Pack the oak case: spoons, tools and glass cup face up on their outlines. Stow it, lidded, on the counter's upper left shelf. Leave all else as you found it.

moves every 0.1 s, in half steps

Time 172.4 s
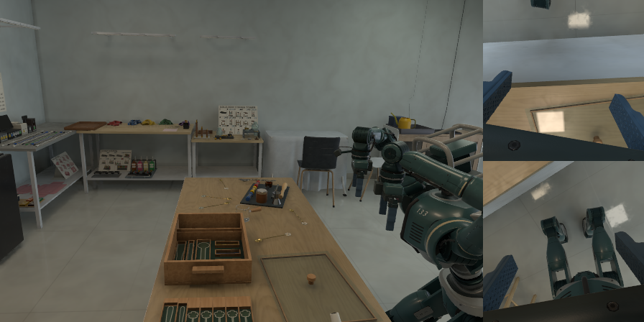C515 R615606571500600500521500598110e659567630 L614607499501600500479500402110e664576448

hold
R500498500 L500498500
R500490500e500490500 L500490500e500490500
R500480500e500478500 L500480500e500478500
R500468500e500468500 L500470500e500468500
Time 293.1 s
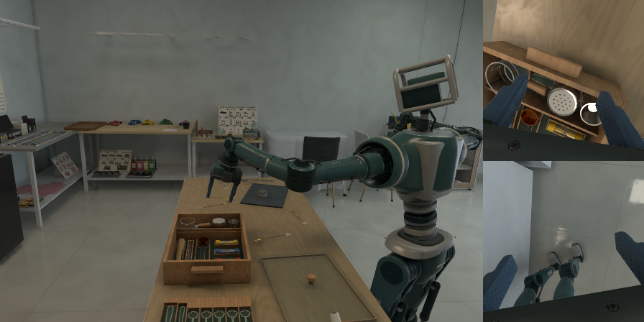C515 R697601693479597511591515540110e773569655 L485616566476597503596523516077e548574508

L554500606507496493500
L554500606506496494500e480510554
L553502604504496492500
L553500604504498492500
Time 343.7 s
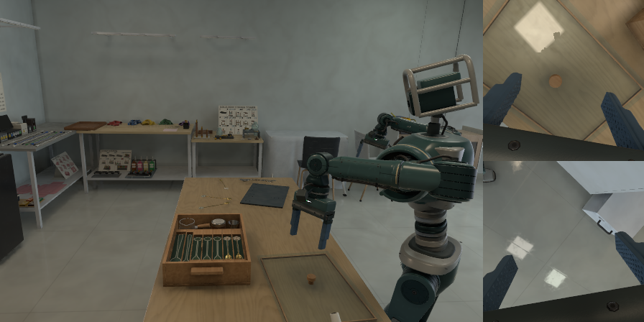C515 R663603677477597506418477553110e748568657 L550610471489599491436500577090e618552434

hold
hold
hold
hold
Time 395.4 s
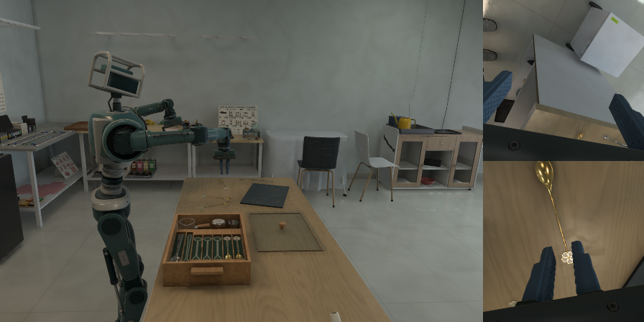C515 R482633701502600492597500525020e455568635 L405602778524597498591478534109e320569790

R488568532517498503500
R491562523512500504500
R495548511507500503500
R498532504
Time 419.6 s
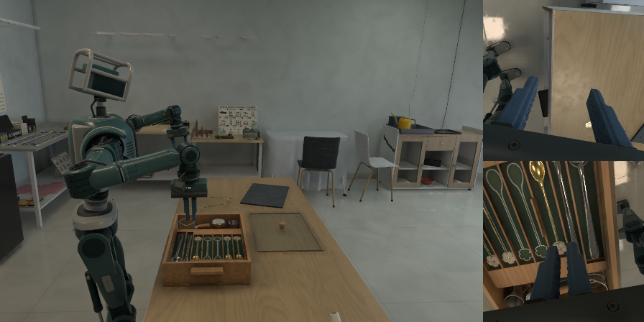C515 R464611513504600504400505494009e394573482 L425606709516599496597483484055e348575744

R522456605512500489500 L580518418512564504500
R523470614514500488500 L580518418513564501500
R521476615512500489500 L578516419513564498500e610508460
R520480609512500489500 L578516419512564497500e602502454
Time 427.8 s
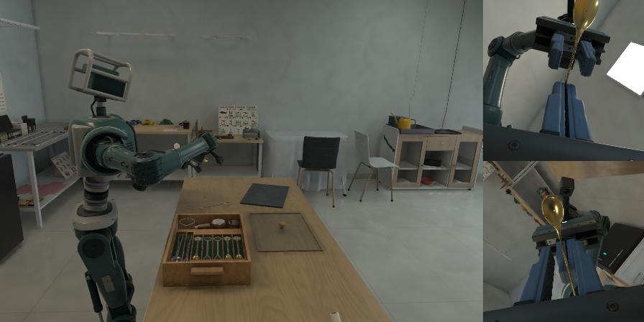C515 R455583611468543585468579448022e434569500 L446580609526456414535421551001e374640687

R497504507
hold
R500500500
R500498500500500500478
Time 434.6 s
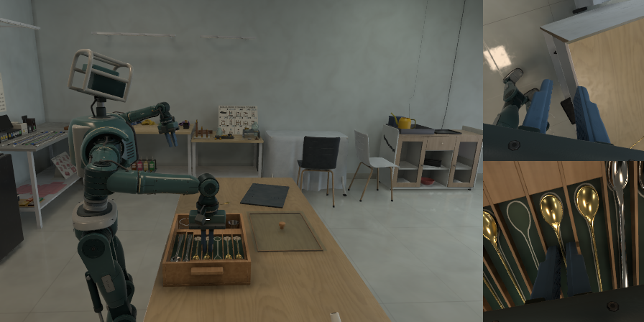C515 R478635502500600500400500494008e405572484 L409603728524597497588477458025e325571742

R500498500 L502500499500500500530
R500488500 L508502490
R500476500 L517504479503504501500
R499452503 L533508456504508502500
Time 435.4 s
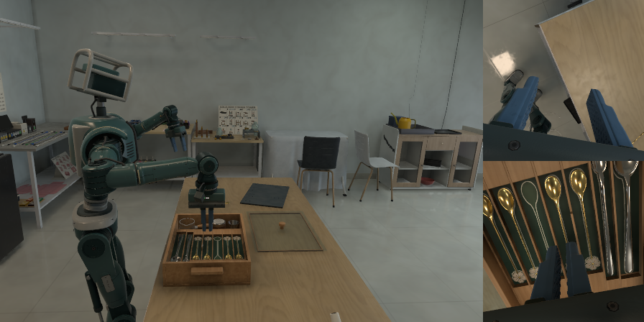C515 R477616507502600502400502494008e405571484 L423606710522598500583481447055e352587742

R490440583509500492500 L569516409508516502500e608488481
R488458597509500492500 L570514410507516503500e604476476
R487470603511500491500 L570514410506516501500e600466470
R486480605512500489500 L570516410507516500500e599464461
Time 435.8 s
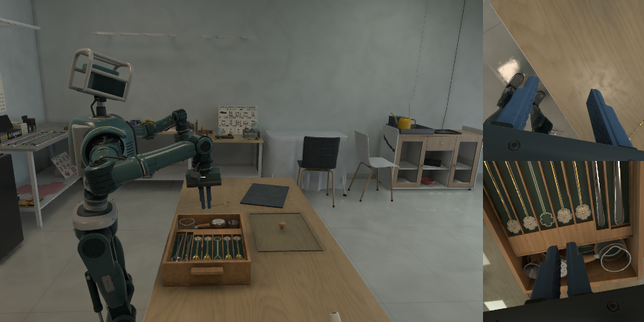C515 R475606526509599508401509494008e407570485 L437609691520598503577486437055e374582737

R487480603512500489500 L571516407507516500500e598472452
R487482595512500492500 L571516407507516500500
R490486583510498493500 L572516409507516500500
R494490559507498496500 L570514410507516500500
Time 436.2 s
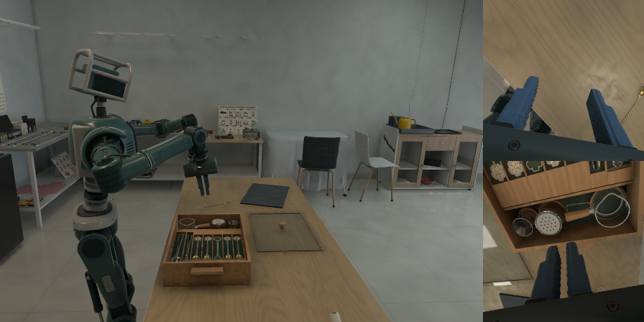C515 R472602546515598515401516495008e412570487 L452612672520598507569491428055e395578725

R494494535505500497500 L569514409507516500500
R497498517 L571516407506516498500
L571516407506516498500
L572516409506516498500
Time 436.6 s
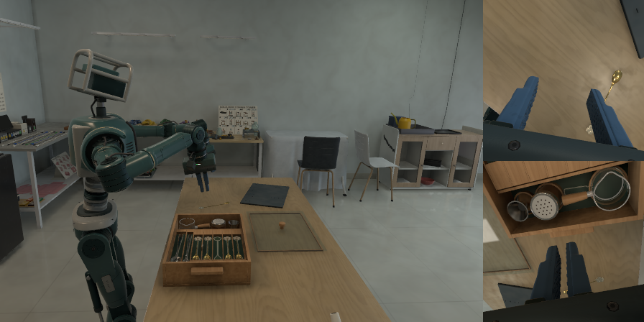C515 R471602551517597517402518495008e414569487 L467615653521597510560495420055e411577706

L571516412506516498500
L566514418506514498500
L558512425506512498500
L543510445503510498500
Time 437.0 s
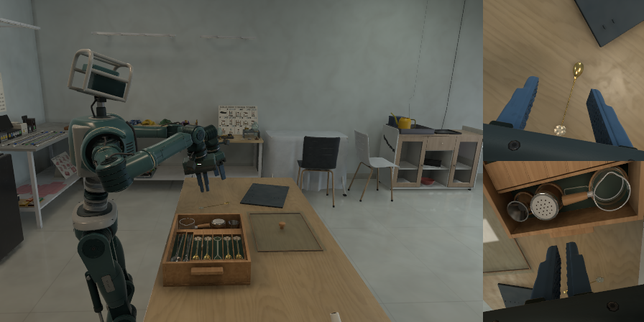C515 R471602551517597518402518495008e414569487 L481618636523596514552500414055e420575685

L527506465502506499500
R500498500 L513504487
hold
hold
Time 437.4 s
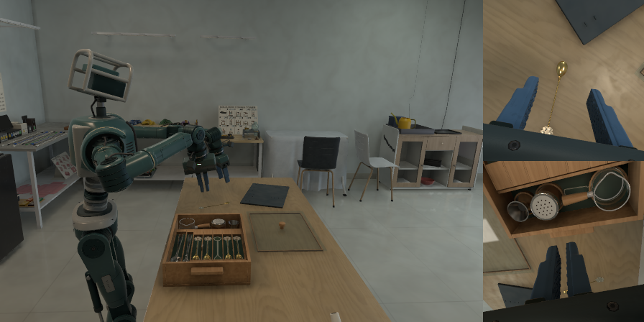C515 R471601550516597518402518495008e414569487 L484619631524596514549501413055e421574679

hold
L493510497497502502464
L486522493494502506500
L474542486492500513500
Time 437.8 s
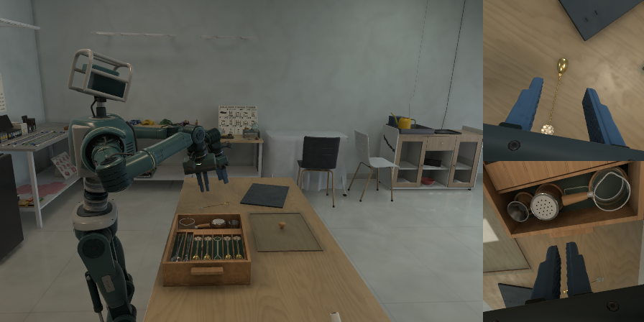C515 R471601550516597518402518495008e414569487 L483621630522597512548500413041e421576680

L465558480491500518500
L458572477488500522500
L457574476488502522500
L460572479489502519500
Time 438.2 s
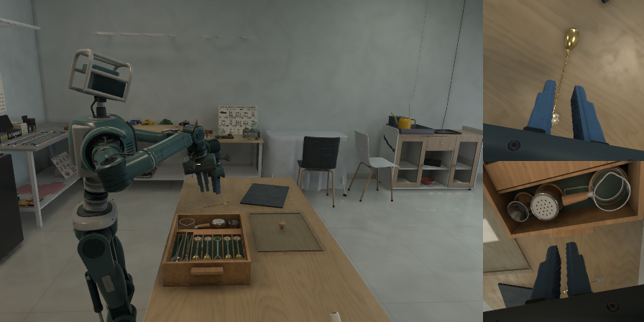C515 R471601550516597518402518495008e414569487 L475635626508600504548500412019e420584679

L467566483491500516500
L482554491495500511500
L494538494
L499524498
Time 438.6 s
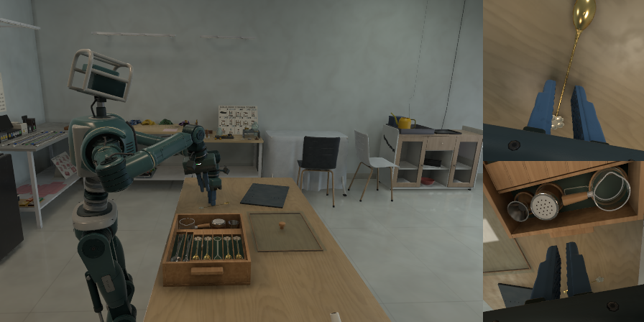C515 R471601550516597518402518495008e414569487 L470646623500600500548500412019e419591678

L500514500
L501508502
hold
L500502500500500500481
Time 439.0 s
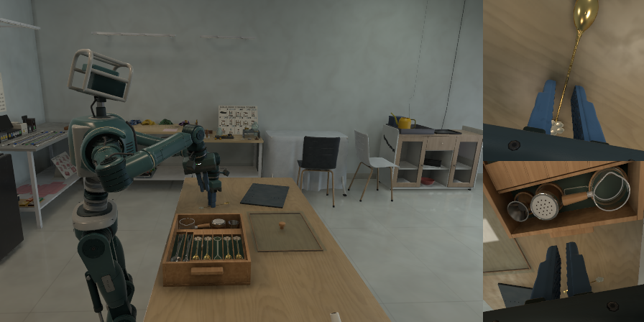C515 R471601550517597518402518495008e414569487 L470648623500600500548500412019e418592678

hold
hold
hold
hold
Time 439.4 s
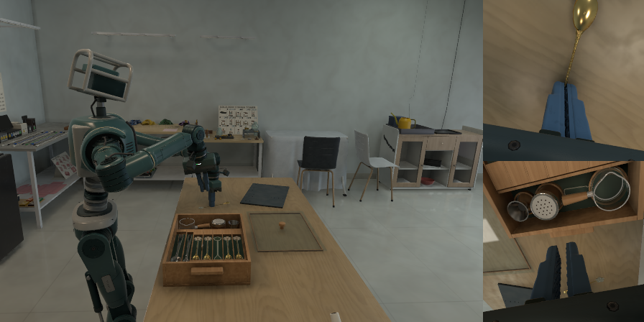C515 R471601550517597518402518495008e414569487 L470648623500600500548500412001e418592678

L500502500
hold
hold
R497498507506496501540 L500490500
R493492514512492504540 L500476500
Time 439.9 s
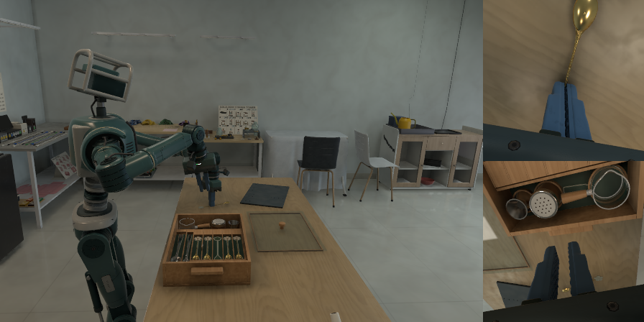C515 R471601551516597520402517494017e413569487 L470647623500600500548500412001e418591678

R487486528523484506537 L500448500497498499500
R480478542536476507500 L496424498492496498500
R472470555549468508500 L490404492479488494500
R467464563559464509500 L483398485466480492500
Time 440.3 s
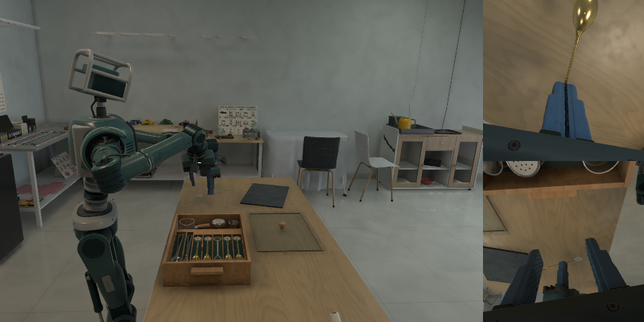C515 R466596561504587549403516479050e411570486 L469630622503599490553490416001e419586683

R465458567565462507500 L475400481450472490500
R463456568565464505500 L470410477438468490500e467538573
R464454565567466503500 L467420476432468492500
R464452562568468501500 L469430475432470495500
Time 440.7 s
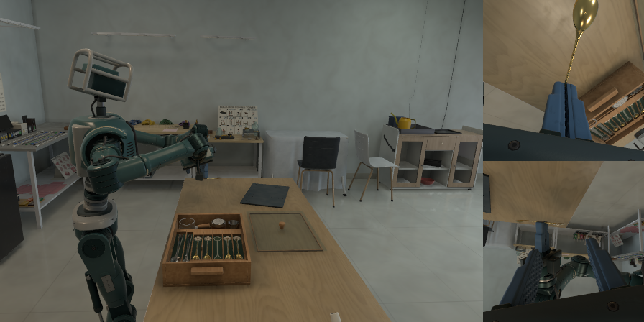C515 R459587574484555582410527464050e408570485 L463612617516585451567454442001e412592698

R465452559571472498500 L467436476431472500500
R466452557570476497500 L467436476428474504500
R470458549563482497500 L466434477427478505500
R476464540551486497500 L467434479426480508500
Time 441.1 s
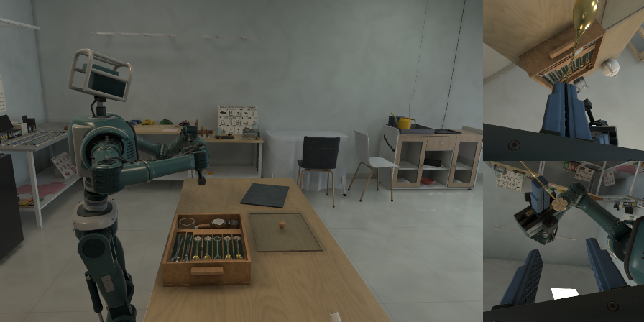C515 R452578585470514595417545467050e410571486 L455598612527551418576436485001e401607706

R484474527538492499500 L465434480427486510500
R491484516523494499500 L465434483428490512500
R496492505512498499500 L470442487436492512500
R498498501 L474452491446496509500
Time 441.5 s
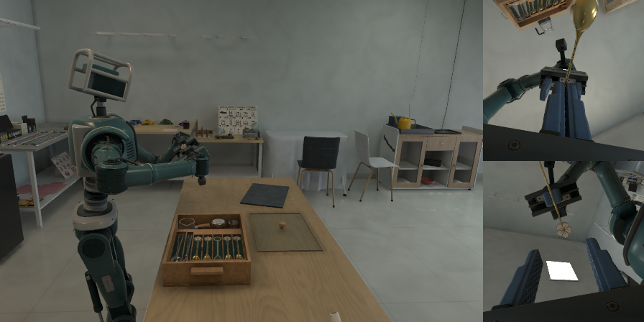C515 R450575588467500594418550472050e412571487 L449585609531510406581445521001e389623703

L483466492463498505500
R500500500 L489478495478500503500
L496490498488500501500
hold
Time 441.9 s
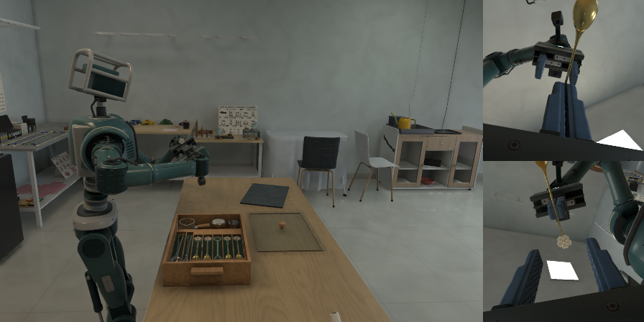C515 R450575588467500595418550472050e412571487 L447581609532496405582450529001e384629700

hold
R501506509500498500472
R502514518
R508524533
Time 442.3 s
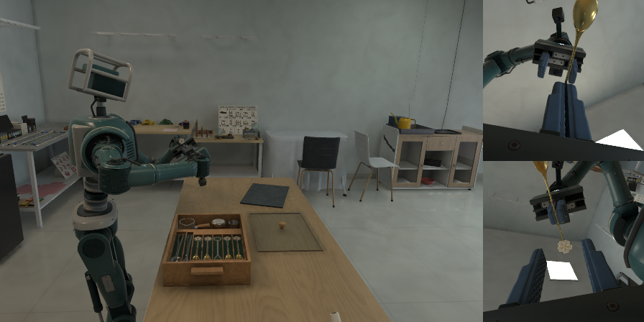C515 R451576591467500594418550471036e414571487 L447581609532496405582450529001e384629700

R511534546
R512540554502500499500
R512540557
R504532557
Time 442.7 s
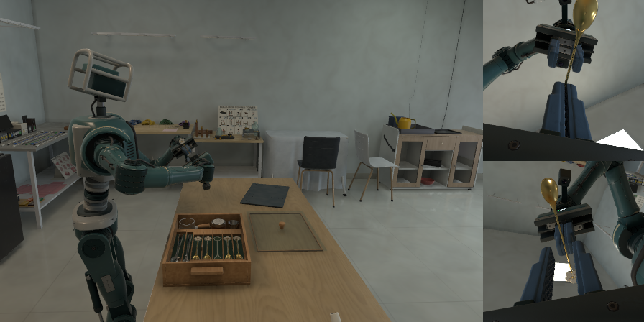C515 R453584602466499594419550471022e423573493 L447581609532496405582450529001e384629700

R496522555500498500500
R489510545
R491502533
R491500523
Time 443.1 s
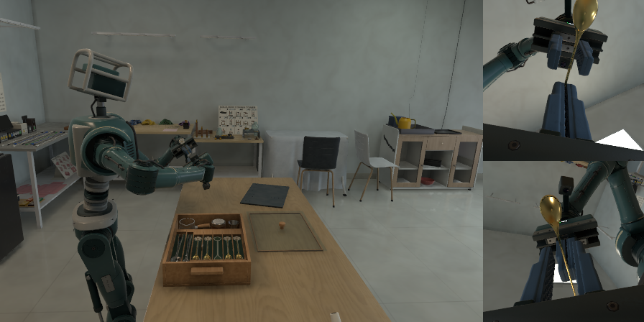C515 R451586611465499594419551471022e430575497 L447581609532496405582450529001e384629700

R494500516
hold
hold
R500500500499500498478
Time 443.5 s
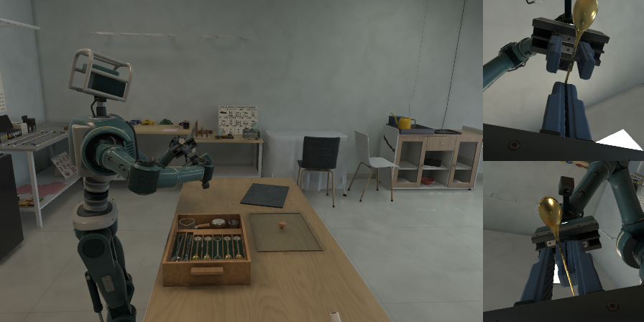C515 R451586613465499594419551471022e431575498 L447581609532496405582450529001e384629700

hold
hold
hold
hold
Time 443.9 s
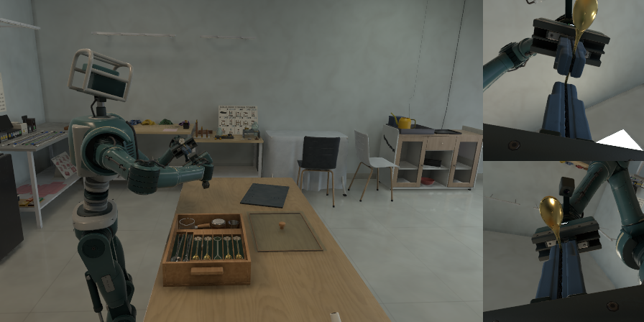C515 R451586613465500594419551471001e431575498 L447581609531496405582450529001e384629700

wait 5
R499500498
hold
hold
hold
L501500502500500500524
hold
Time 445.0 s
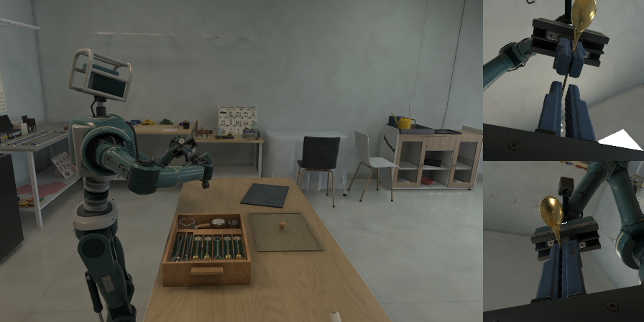C515 R451586613465500594419551470001e431575498 L447581609531496405582450529011e384629700

hold
hold
R500500500
hold
R501500494 L496500505
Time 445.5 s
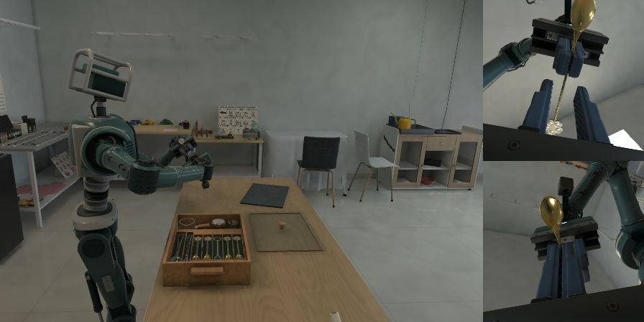C515 R451586613465500594419551470001e431575498 L447581609531496405582450529025e384629700

R506500484 L494500516
R513504465496502501500 L487502538
R521510441487502502500 L479502562
R526516420474500505500 L472506584506500501500
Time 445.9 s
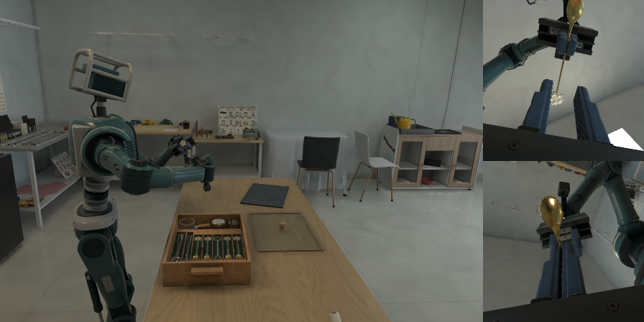C515 R454588603466505594418548468001e426574495 L443581619532497405582450529025e379629705

R529524406460502505500 L467510599515498504500
R532530397451504506500 L467518606527494508500
R532532392447506507500 L467522609538492513500
R533534391444508506500 L467526609543490514500e446436581
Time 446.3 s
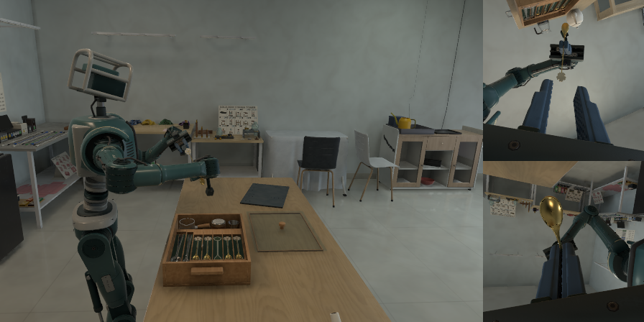C515 R460594582469536588415531457001e418571489 L436585641535519408584451522025e367621721

R533534391446510505500 L467526609544490516500
R533532391446512505500 L466526611544490516500
R533530391446512502500 L466524611545490513500
R535530390446514502500 L466526611546490515500
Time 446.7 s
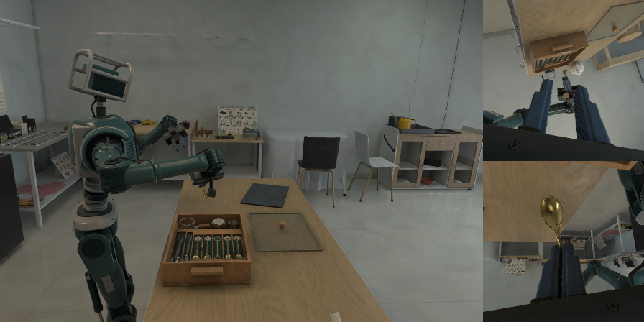C515 R467600559475566571411512457001e414571488 L429590664538550422588454514025e355606735

R536530387447518499500 L465526614544490516500
R536530387448520498500 L465526617544488516500
R534528389449520495500 L464524615544488516500
R536526387448520494500 L464522615546490515500e451444513
